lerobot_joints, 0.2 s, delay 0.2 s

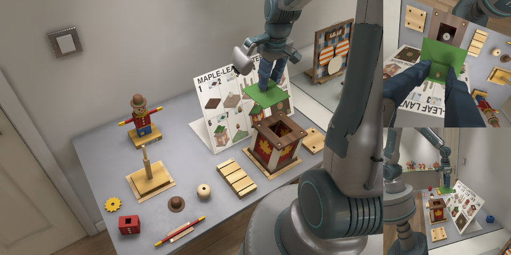R joints 32 16 116 0 47 -26, 422 -241 295, 1 0 -100, 10 100 0, 35. Torso joints 262. Base. Camera 0 367 852, 54 -41 -73, -61 -79 -1
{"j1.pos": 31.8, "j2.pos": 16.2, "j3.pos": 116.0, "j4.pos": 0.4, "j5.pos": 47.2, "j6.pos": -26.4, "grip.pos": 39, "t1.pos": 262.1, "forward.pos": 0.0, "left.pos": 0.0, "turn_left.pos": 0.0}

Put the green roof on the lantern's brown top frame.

{"j1.pos": 38.1, "j2.pos": 17.6, "j3.pos": 125.6, "j4.pos": -0.2, "j5.pos": 36.4, "j6.pos": -31.3, "grip.pos": 30, "t1.pos": 262.1, "forward.pos": 0.1, "left.pos": -0.2, "turn_left.pos": 0.0}
